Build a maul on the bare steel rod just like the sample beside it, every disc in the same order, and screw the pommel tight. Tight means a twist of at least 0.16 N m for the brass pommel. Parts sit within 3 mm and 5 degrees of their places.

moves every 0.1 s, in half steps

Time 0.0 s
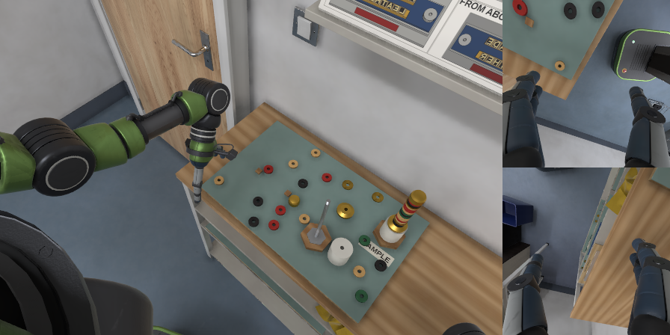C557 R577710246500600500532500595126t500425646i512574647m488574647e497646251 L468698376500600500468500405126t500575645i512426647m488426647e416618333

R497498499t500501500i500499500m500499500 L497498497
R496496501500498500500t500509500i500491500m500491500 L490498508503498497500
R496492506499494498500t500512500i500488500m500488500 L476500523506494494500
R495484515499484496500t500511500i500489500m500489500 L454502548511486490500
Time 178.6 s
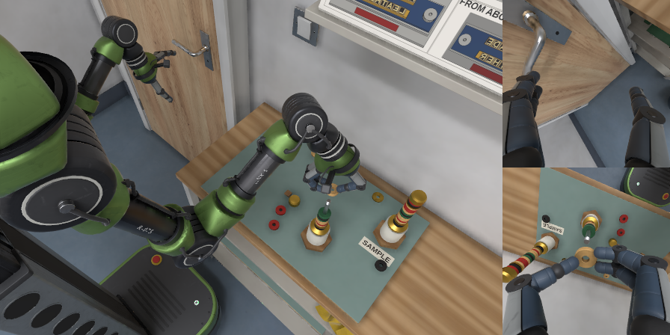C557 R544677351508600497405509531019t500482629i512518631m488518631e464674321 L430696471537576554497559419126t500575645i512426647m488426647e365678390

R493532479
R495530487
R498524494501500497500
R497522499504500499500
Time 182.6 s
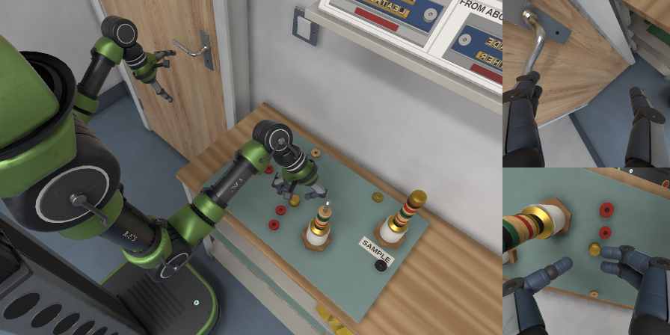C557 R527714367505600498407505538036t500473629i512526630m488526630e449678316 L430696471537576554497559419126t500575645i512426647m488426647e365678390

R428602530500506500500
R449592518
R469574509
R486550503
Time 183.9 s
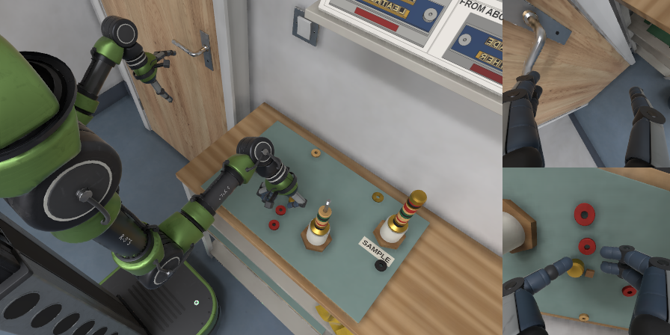C557 R518732370505600497409505540036t500473629i512526630m488526630e445678312 L430696471537576554497559419126t500575645i512426647m488426647e365678390

R497534499
R497546499
R499544498t500504500i500496500m500496500
R500536500t500505500i500495500m500495500
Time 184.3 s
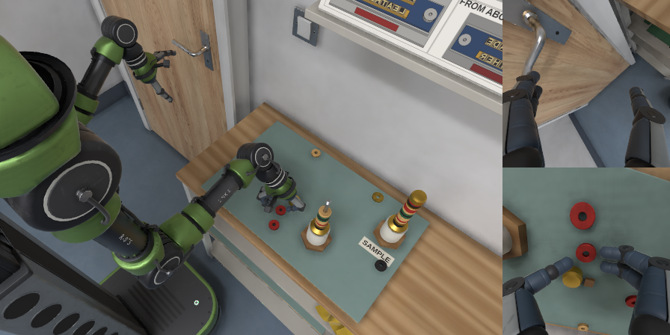C557 R518738370505600497409505540035t500474629i512525630m488526630e445678312 L430696471537576554497559419126t500575645i512426647m488426647e365678390

R499528498
Rt500505500i500495500m500495500
R499508498t500505500i500495500m500495500
Rm500495500
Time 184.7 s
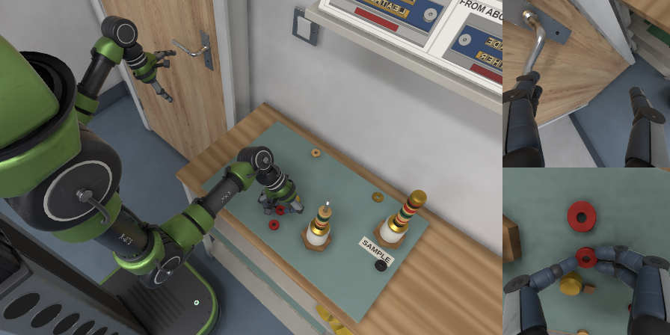C557 R518741370505600497409505540022t500481629i512519631m488519631e445678313 L430696471537576554497559419126t500575645i512426647m488426647e365678390

Rt500499500i500500501m500495500
Rt500503498i500498499m500498499
Rt500507496i500495497m500495497
Rt500511494i500492496m500493496
hold
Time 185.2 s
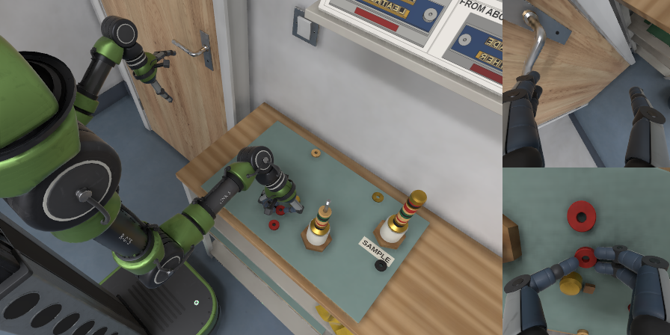C557 R518741370505600497409505540020t500482628i512519630m488518630e445678313 L430696471537576554497559419126t500575645i512426647m488426647e365678390

R499498498t500509496
R499490498
R499478498
R499462498
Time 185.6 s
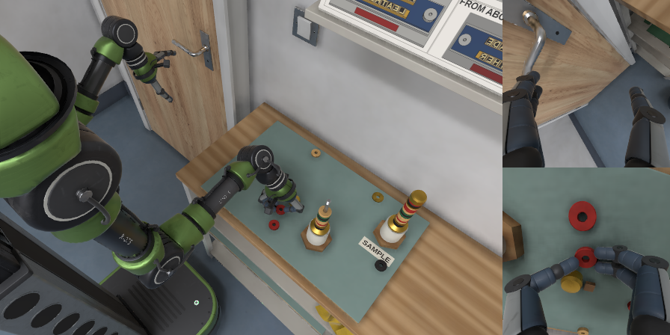C557 R518740370505600497409505540020t500482628i512519630m488518630e445678312 L430696471537576554497559419126t500575645i512426647m488426647e365678390

R499446498
R501428497
R506410494500498500500
R515394488
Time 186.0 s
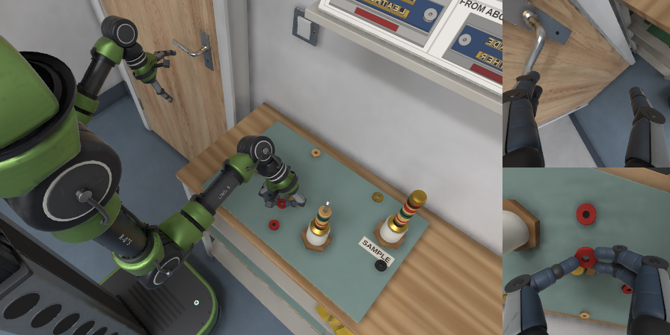C557 R519728370505600498408506540020t500482628i512519630m488518630e445678312 L430696471537576554497559419126t500575645i512426647m488426647e365678390

R525384481500496500500
R533378473
R540378469499496498500
R542380468499496498500
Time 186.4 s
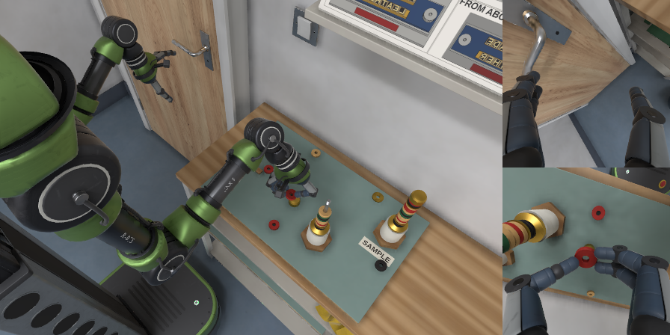C557 R525708366505600498408506538020t500482628i512519630m488518630e447678314 L430696471537576554497559419126t500575645i512426647m488426647e365678390

R545382465499494498500
R546382462497494499500
R549384459497494497500
R552388456
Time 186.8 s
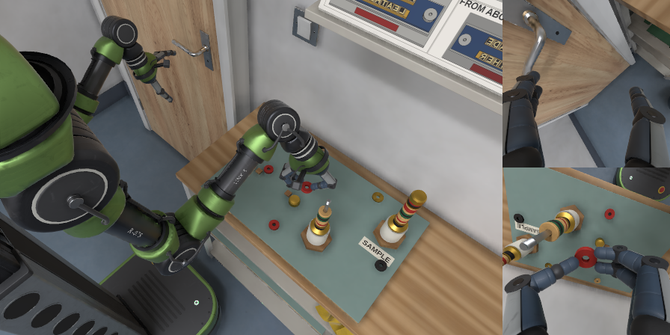C557 R532691361506600498407507535020t500482628i512519630m488518630e454677319 L430696471537576554497559419126t500575645i512426647m488426647e365678390

R553400453499496496500
R553416452499496498500
R546438456499496498500
R534464465499496498500
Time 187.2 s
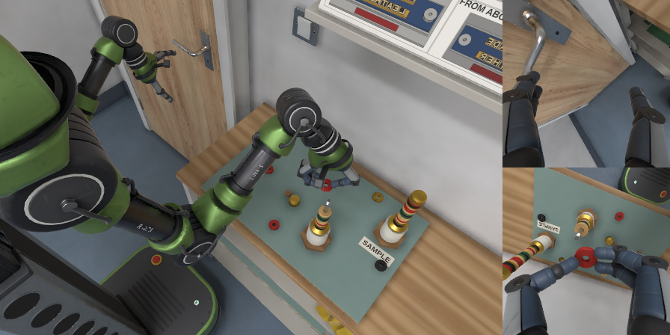C557 R542676353508600497406508533020t500482628i512519630m488518630e463674322 L430696471537576554497559419126t500575645i512426647m488426647e365678390

R521486476
R511500488
R502508495
R499510498
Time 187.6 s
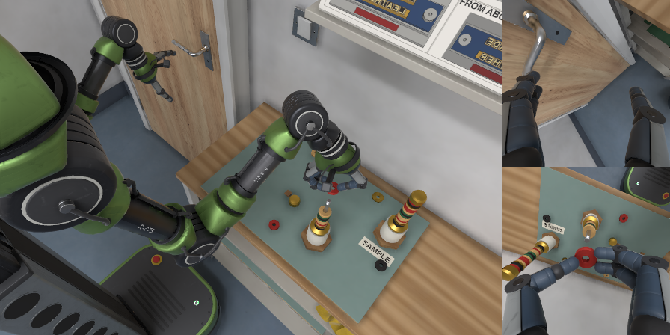C557 R544676351508600497406509532020t500482628i512519630m488518630e465674322 L430696471537576554497559419126t500575645i512426647m488426647e365678390

hold
R497504499
hold
hold
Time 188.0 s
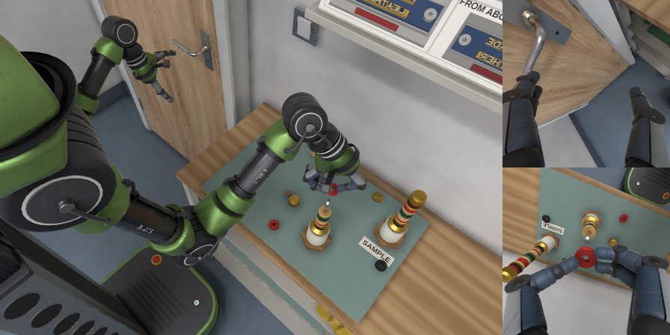C557 R544676351508600497406509532020t500482628i512519630m488518630e464674321 L430696471537576554497559419126t500575645i512426647m488426647e365678390

hold
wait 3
R496514489498500501500t500510494m500493497
R493526481
R493534479
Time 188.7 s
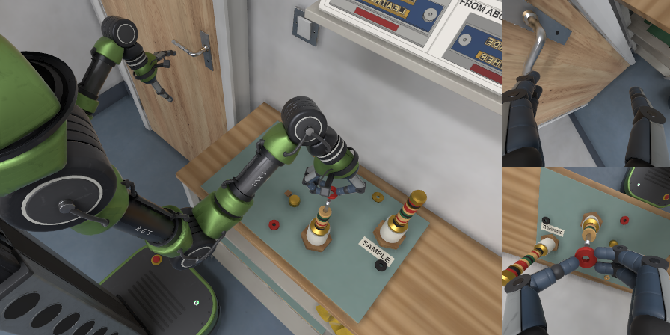C557 R543679349508600496406509532020t500482628i512519630m488518630e463675321 L430696471537576554497559419126t500575645i512426647m488426647e365678390

R495530487
R498524494
R497522497502500499500
R497522497511500496500
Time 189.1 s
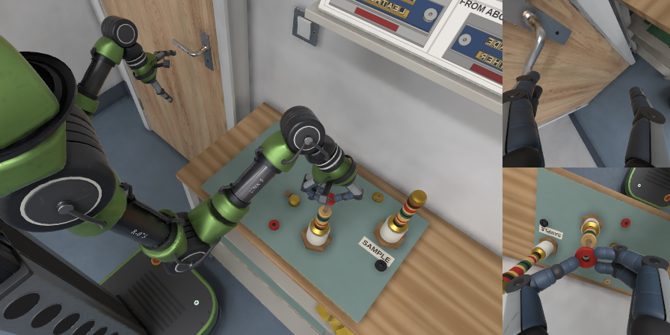C557 R543684348508600497406509532020t500482628i512519630m488518631e460676318 L430696471537576554497559419126t500575645i512426647m488426647e365678390

R496522495521500493500
R496524495521500493500
R496526495
R497520497
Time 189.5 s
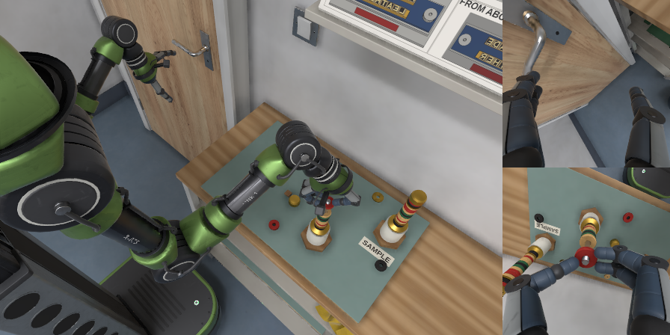C557 R543687348511599506406508533020t500482628i512519630m488518631e455677315 L430696471537576554497559419126t500575645i512426647m488426647e365678390

hold
hold
hold
hold
hold
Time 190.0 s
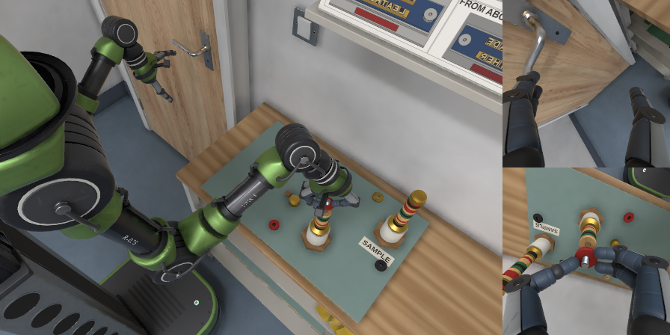C557 R543689348511599507406509533020t500482628i512519630m488518631e454677314 L430696471537576554497559419126t500575645i512426647m488426647e365678390

R501512502489500504500
R501526504479500507500
R501538504479500507500
R500538500
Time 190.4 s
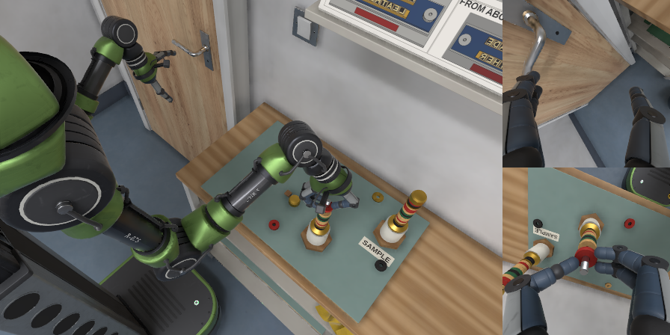C557 R543693348508600497406509532020t500482628i512519630m488518631e455677316 L430696471537576554497559419126t500575645i512426647m488426647e365678390

R497532499
R497524499t500507496i500494498m500495498
R497514499t500503499i500498499m500498499
R499508498t500499500i500501500m500501500
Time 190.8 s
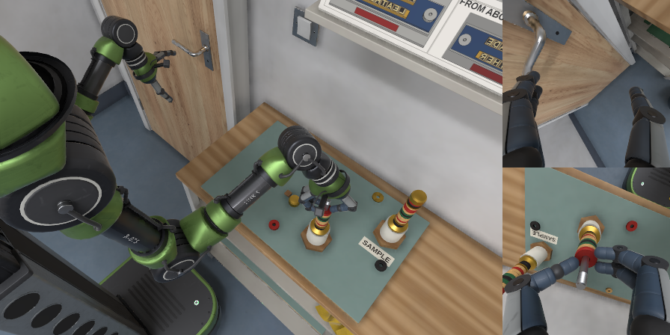C557 R543697348508600497406509532020t500482628i512519631m488518631e454677315 L430696471537576554497559419126t500575645i512426647m488426647e365678390

Rt500498500i500502500m500502500
Rt500496500i500504500m500504500
Rt500493501i500506500m500507500
Rt500494501
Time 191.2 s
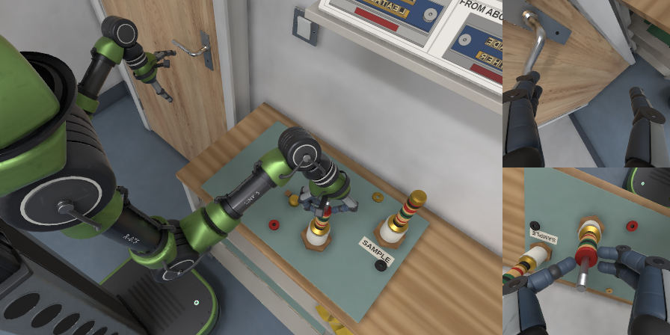C557 R543698348508600497406509532027t500478628i512522631m488522631e454677315 L430696471537576554497559419126t500575645i512426647m488426647e365678390

R497498499t500495501
Ri500502500
R498494501
R499486504
R503480516498504501500
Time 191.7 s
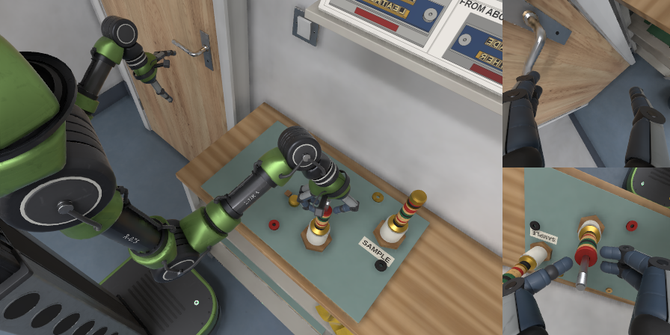C557 R543697348508600497406509532035t500473629i512526631m488526631e454677315 L430696471537576554497559419126t500575645i512426647m488426647e365678390

R507482531499506503500
R502492548499510504500
R487506558501512504500
R463520562501514504500
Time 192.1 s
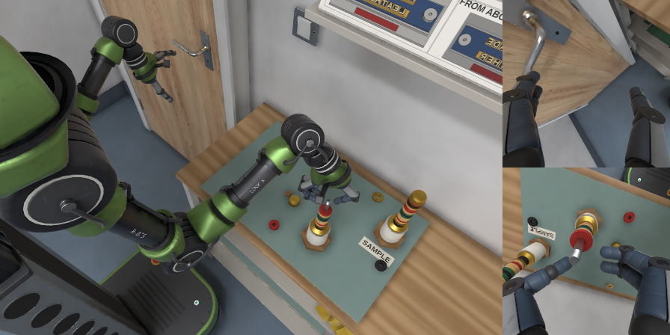C557 R543695355506600496407507536036t500473629i512526631m488526631e458676319 L430696471537576554497559419126t500575645i512426647m488426647e365678390

R433536562501514502500
R413550554
R401564539
R402578516502498499500
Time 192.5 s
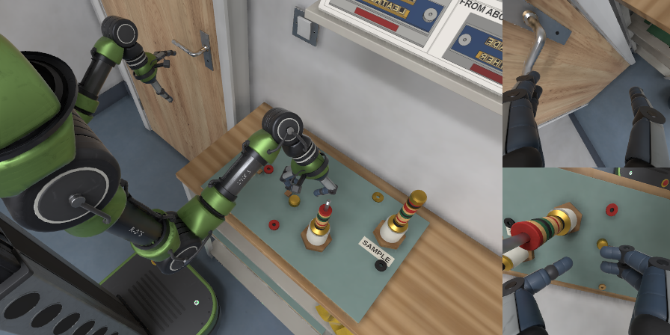C557 R533701364505600496409506542036t500473629i512526631m488526631e453677319 L430696471537576554497559419126t500575645i512426647m488426647e365678390

R407590490504492501500
R417600470504486501500
R431602461504484501500
R447596464503486501500
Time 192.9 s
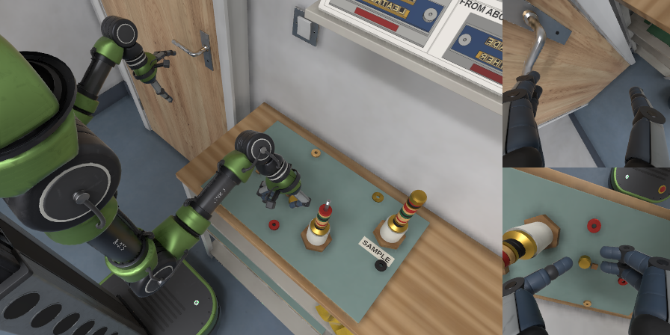C557 R519716362505600497408506538036t500473629i512526631m488526631e440679307 L430696471537576554497559419126t500575645i512426647m488426647e365678390

R465580474503490501500
R480560486
R491540493
R497522497500498500500
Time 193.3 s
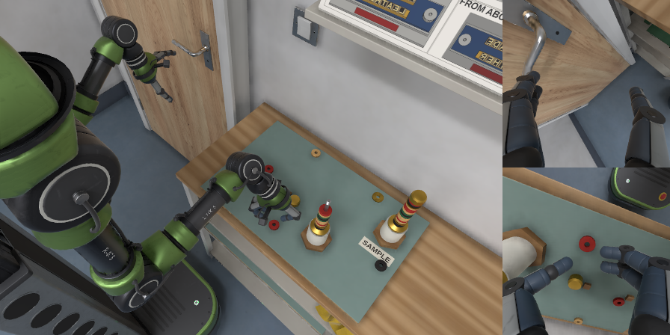C557 R513730358505600499406505532036t500473629i512526631m488526631e435678301 L430696471537576554497559419126t500575645i512426647m488426647e365678390

R499512498
hold
hold
hold
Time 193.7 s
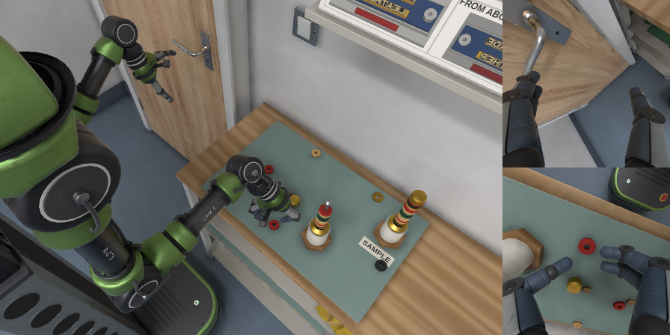C557 R513732358505600498405505532036t500473629i512526631m488526631e435678301 L430696471537576554497559419126t500575645i512426647m488426647e365678390

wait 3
R499516498
R499534498
R499546498
R497544499t500504500i500496500m500496500
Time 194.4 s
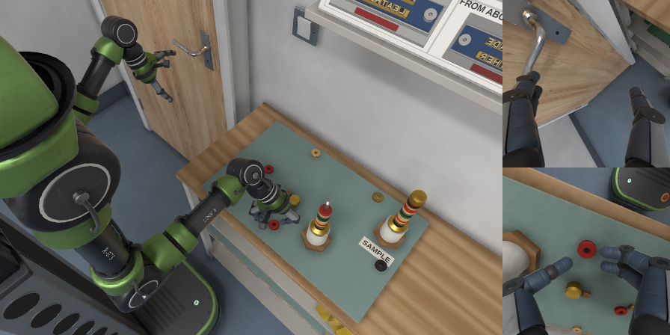C557 R513736358505600498405505532036t500473629i512526631m488526631e435678301 L430696471537576554497559419126t500575645i512426647m488426647e365678390

R497536499t500505500i500495500m500495500
R497528499t500505500i500495500m500495500
R499516498t500505500i500495500m500495500
R499508498t500505500i500495500m500495500
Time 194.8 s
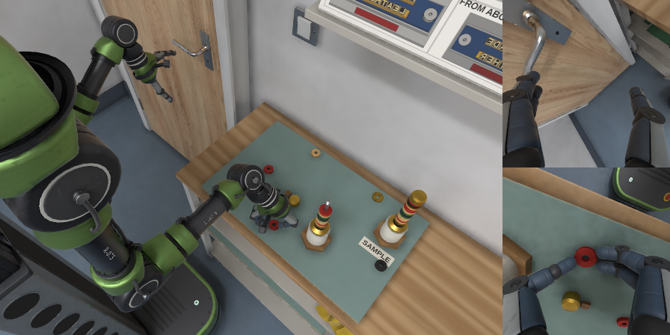C557 R513741358505600498405505532025t500479629i512521631m488521631e435678301 L430696471537576554497559419126t500575645i512426647m488426647e365678390

Rt500505500i500495500m500495500
Rt500500501i500499500m500499500
Rt500503498i500497498m500497498
Rt500507496i500494497m500494497
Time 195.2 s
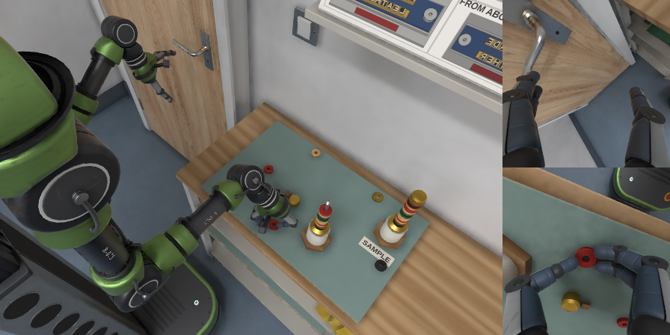C557 R513741358505600498405505532020t500481629i512519631m488519631e435678302 L430696471537576554497559419126t500575645i512426647m488426647e365678390

Rt500510494i500492496m500492496
hold
Ri500492496m500492496
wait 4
R499494498
R499486498
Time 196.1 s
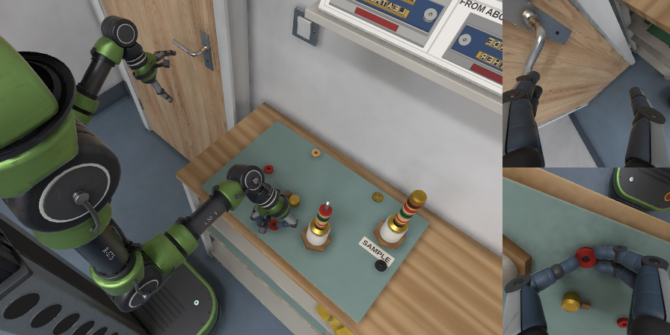C557 R513741358505600498405505532020t500482628i512519631m488519631e435678301 L430696471537576554497559419126t500575645i512426647m488426647e365678390

R499470498
R499456498
R500438500
R504420501499500498500
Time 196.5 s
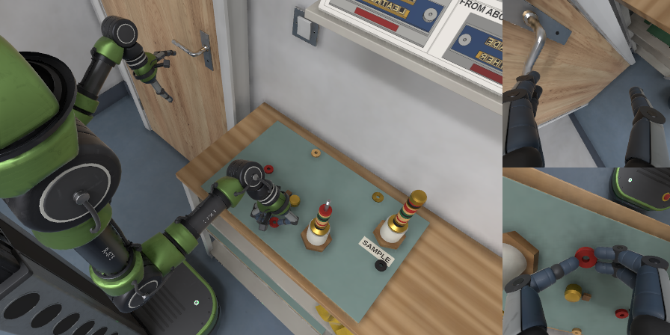C557 R513735358505600498405505532020t500482628i512519631m488519631e435678301 L430696471537576554497559419126t500575645i512426647m488426647e365678390

R518402502496500495500
R530388502492500490500
R541382502492498488500
R547382502489498487500
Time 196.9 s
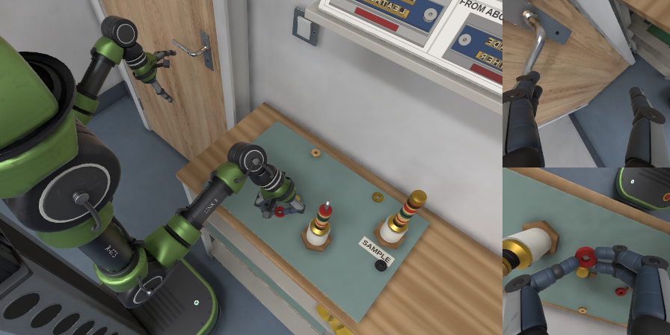C557 R516721359508600496406509531020t500482628i512519631m488519631e437679304 L430696471537576554497559419126t500575645i512426647m488426647e365678390

R554382502491498486500
R557382499491498486500
R557382494
R557382488496500495500
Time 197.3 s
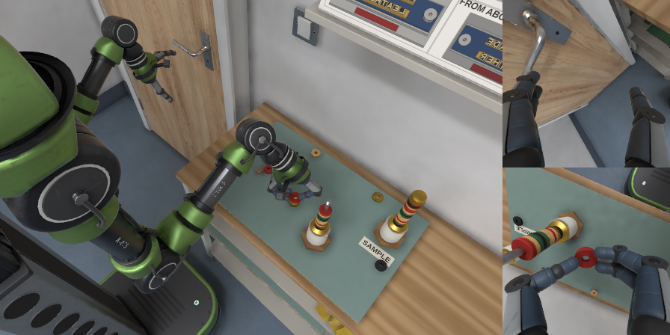C557 R527699359517598491406518529020t500482628i512519631m488519631e444678311 L430696471537576554497559419126t500575645i512426647m488426647e365678390

R558384479501502502500
R560390472505502507500
R559404464508502510500
R559424462510502511500
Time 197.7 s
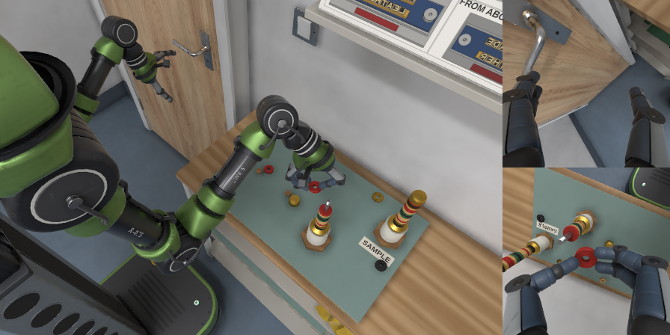C557 R537681355514599493406515530020t500482628i512519631m488519631e456676320 L430696471537576554497559419126t500575645i512426647m488426647e365678390

R547450466508502510500
R536474475507502508500
R518494485
R507504491
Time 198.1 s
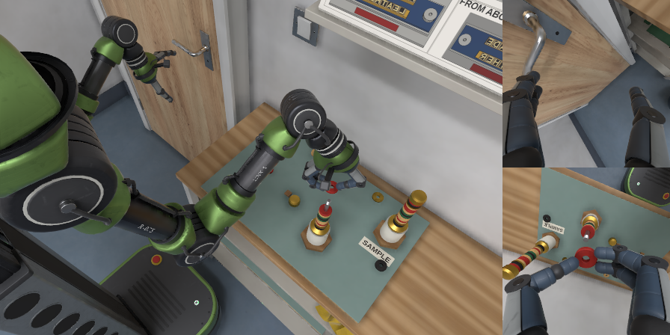C557 R543675351509600497406509532020t500482628i512519631m488519631e465674322 L430696471537576554497559419126t500575645i512426647m488426647e365678390

R499508498
R497508499
hold
R499504498
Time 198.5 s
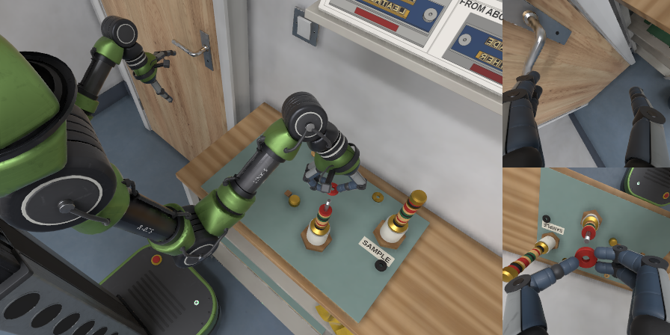C557 R544676351508600497406509532020t500482628i512519631m488519631e464674322 L430696471537576554497559419126t500575645i512426647m488426647e365678390

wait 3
R497498499
hold
hold
R494512489501500502500
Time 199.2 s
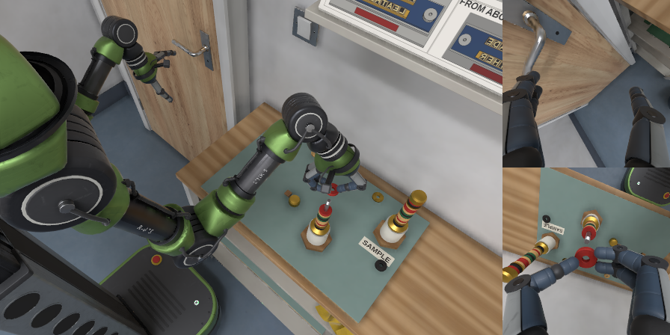C557 R544677351509600497406509532020t500482628i512519631m488519631e464674321 L430696471537576554497559419126t500575645i512426647m488426647e365678390

R491526482501500504500
R491532480
R493530486
R498524494
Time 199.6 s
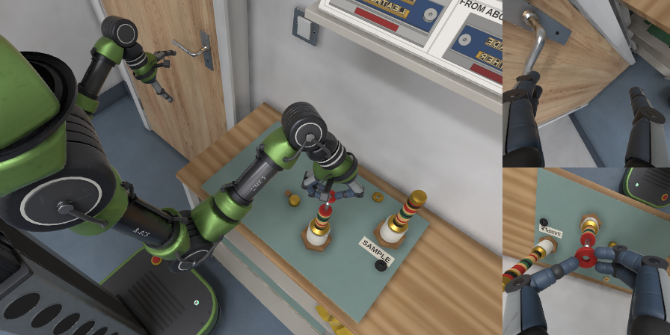C557 R543681348507600498406507532020t500482628i512519631m488519631e461675319 L430696471537576554497559419126t500575645i512426647m488426647e365678390

R499522498502500499500
R499522496511500496500
R496522495521500493500
R496524495521500493500
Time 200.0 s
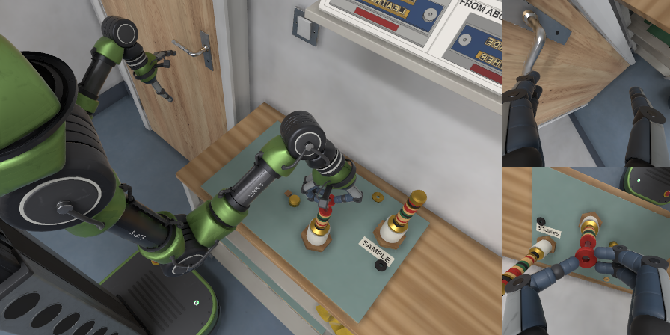C557 R543685348508600502406507532020t500482628i512519631m488519631e458676317 L430696471537576554497559419126t500575645i512426647m488426647e365678390

R496526495
R497520499
hold
hold
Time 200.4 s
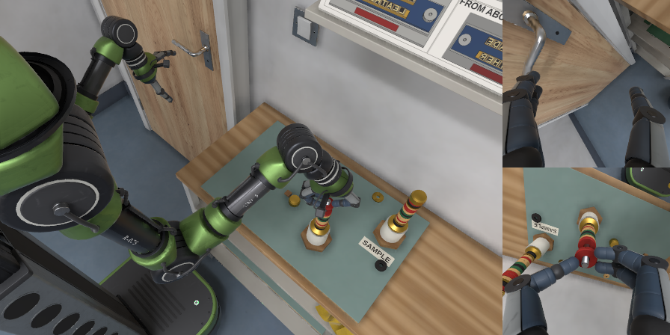C557 R543689348510599508406507533020t500482628i512519631m488519631e454677314 L430696471537576554497559419126t500575645i512426647m488426647e365678390

hold
hold
R498518501488500502500
R499534503479500505500
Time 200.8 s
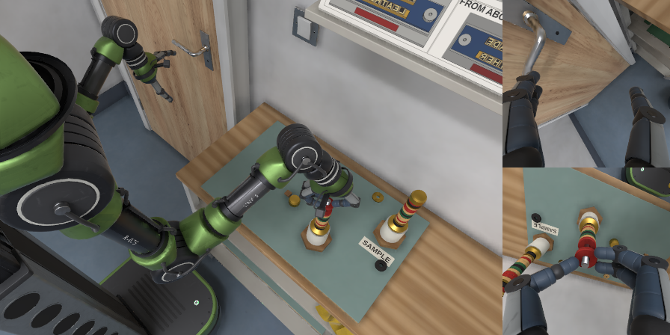C557 R543689348510599507406507533020t500482628i512519631m488519631e454677314 L430696471537576554497559419126t500575645i512426647m488426647e365678390

R499540503479500507500
R501530502t500507497i500493497m500493497
R500518500t500502499i500498499m500498499
Rt500499500i500501500m500501500
